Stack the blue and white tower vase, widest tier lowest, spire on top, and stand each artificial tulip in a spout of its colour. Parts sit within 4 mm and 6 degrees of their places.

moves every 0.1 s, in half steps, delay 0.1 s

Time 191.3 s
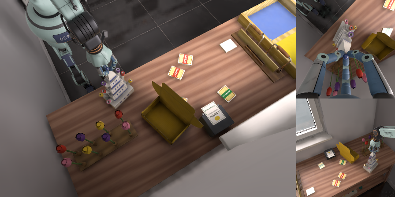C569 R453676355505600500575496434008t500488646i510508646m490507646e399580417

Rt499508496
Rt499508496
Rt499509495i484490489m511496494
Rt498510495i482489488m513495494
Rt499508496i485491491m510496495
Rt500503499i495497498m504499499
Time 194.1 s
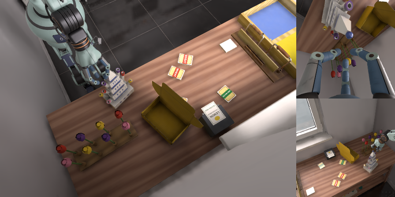C569 R446675343520590462563458434028t500478646i519511646m481511647e390572426

R488530477483502482500
R488524477487502483500
R488526477487504483500
R482538473485504480500
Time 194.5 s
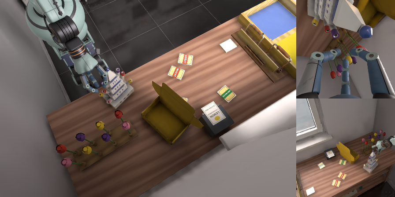C569 R443683337532579448553440440028t500478646i519511646m481511647e389573422

R475550469487502475500
R473554466489502469500
R476550465488502465500
R478546463488502465500
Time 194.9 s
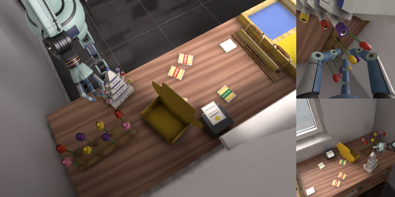C569 R439691331543569442540427444028t500478646i519511646m481511647e389578414

R478544465491500463500
R479540468493500464500
R480538470493500464500
R482538471493498462500
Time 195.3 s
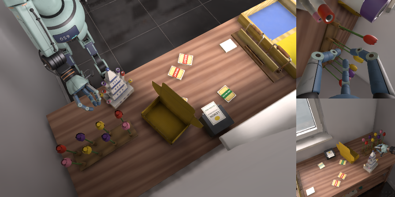C569 R435700323559551437519416449028t500478646i519511646m481511647e388590399

R482538471493496462500
R483538474493496464500
R485534476492496466500
R484532478490494465500
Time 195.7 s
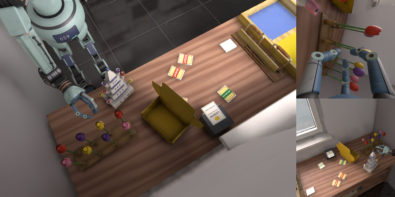C569 R431709316572527437493412454028t500478646i519511646m481511647e383611382

R485530480490494465500
R489526484492494472500
R497520484494496479500
R514514475496498486500
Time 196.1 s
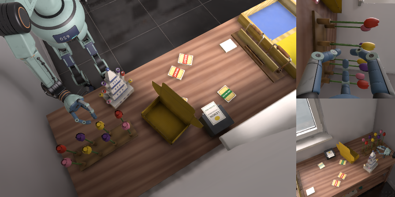C569 R429714312579506439475413458028t500478646i519511646m481511647e379628374

R533508469496498492500
R535504471
R525502481501500498500
R511500491
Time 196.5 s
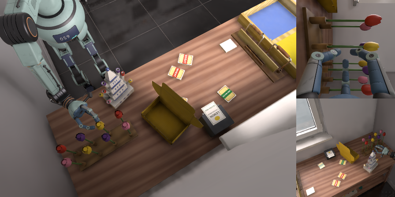C569 R435716306580501440470414459028t500478646i519511646m481511647e383634374

R503500497
hold
hold
R510498495
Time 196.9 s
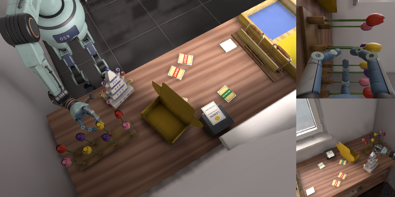C569 R436716305580501440470414459028t500478646i519511646m481511647e383634374

R521496488
R532496479
R538498473
R533498475
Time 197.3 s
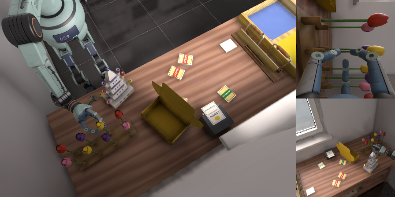C569 R441715302580501440470414459028t500478646i519511646m481511647e385634374

R521500482
R511500491
R503500497
hold
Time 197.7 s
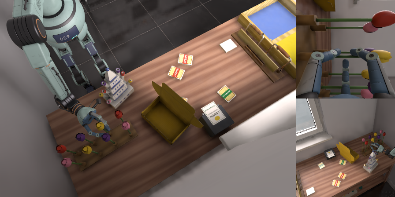C569 R445715299580501440470414459028t500478646i519511646m481511647e388636374

hold
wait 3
Rm503499500
Rm503498500
Rm503498500
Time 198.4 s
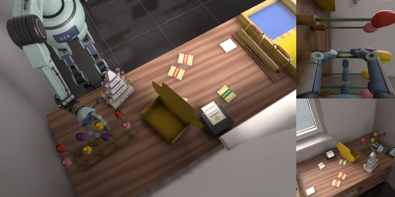C569 R445715299580501440470414459028t500478646i519511646m481511647e388636374

Rm504498499
Rm504498499
Rm504498499
Rm504498499
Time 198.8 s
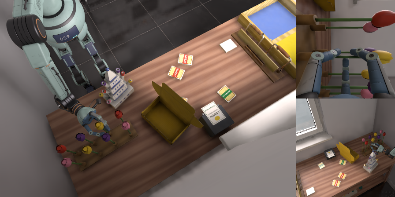C569 R445715299580501440470414459024t500478646i519511646m486508646e388636374

Rm504498499
Rm504498498
Rm504497498
Rm504498498
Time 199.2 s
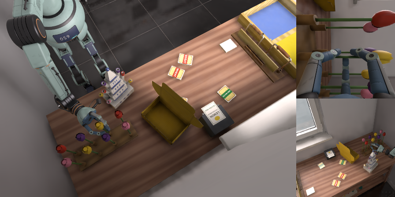C569 R445715299580501440470414459021t500478646i519511646m490506645e388636374

Rm503498499
Rm503498499
hold
R500498500m503498500
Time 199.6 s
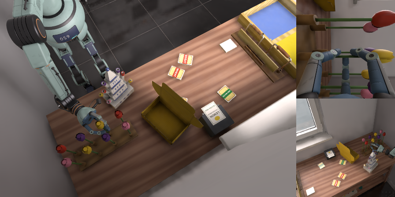C569 R445715299580501440470414459019t500478646i519511646m493504644e388636374

R500492500
R500482500m503498499
R500468500m505497497
R500452500m506497496
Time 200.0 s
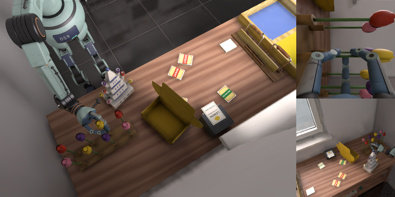C569 R445713299580501440470414459018t500478646i519510647m494503645e388635375

R500446500
R500448500
R500460500m506497496
R500474500
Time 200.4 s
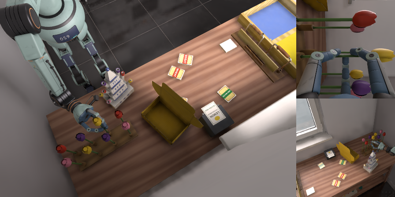C569 R445702299580501440470414459017t500477646i520510647m495503643e387625377

hold
hold
R500500500
hold
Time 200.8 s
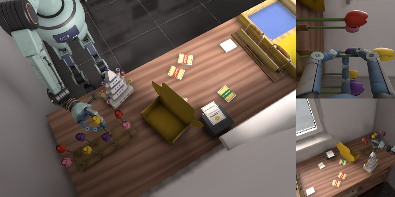C569 R445699299580501440470414459017t500477646i520510647m496502643e387622378

R500498500
R501488504499500502500
R499474510498500506500
R499452521497500510500
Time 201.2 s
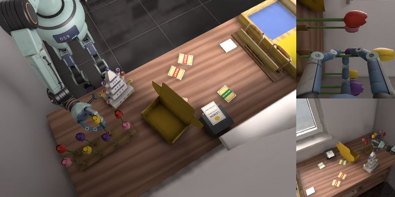C569 R445698299580501440471414459017t500477646i520510647m496502643e387621378

R499430529497498516500
R505414537498498520500
R508408545498498520500
R521410553495498522500
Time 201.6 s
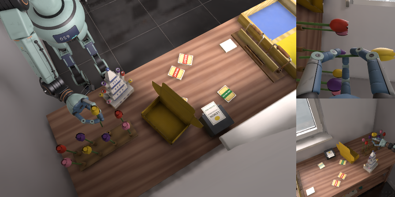C569 R446682306580510440482410461017t500477646i520510647m496502643e386599391

R532420557495498522500
R550438560496498518500
R565456565497498516500
R575476567498500514500
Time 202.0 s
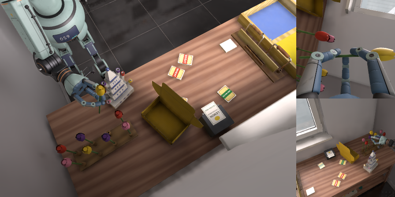C569 R454666319578519441496407464017t500477646i520510647m496502643e388583407

R581488567497498516500
R583496567498498518500
R581500567497498522500
R577508567494498525500
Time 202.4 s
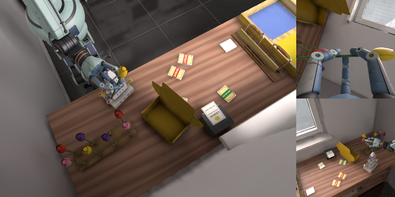C569 R469664332576527441507406466017t500477646i520510647m496502643e393579415

R574518570494498525500
R565536572497498522500
R553552570499498516500
R545562569498498512500
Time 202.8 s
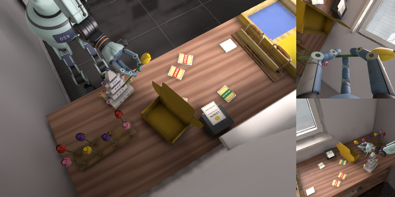C569 R485669347571538441524408470017t500477646i520510647m496502643e400578422

R538566569498498508500
R532572569498500506500
R528574564501500504500
R514570549
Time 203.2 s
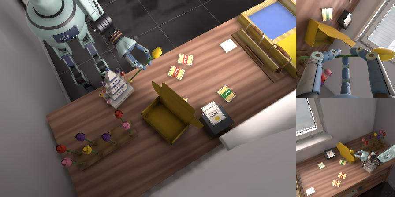C569 R494686364568543440531410471017t500477646i520510647m496502643e414585424

R500564534499500502500
R491546516
R488528504
R489514501
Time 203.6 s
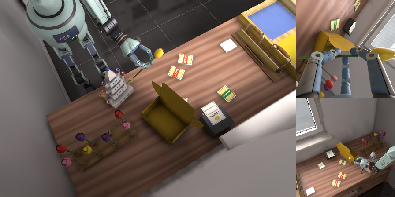C569 R494697370568543440533410472017t500477646i520510647m497502642e419590423

hold
hold
hold
hold
R497504497
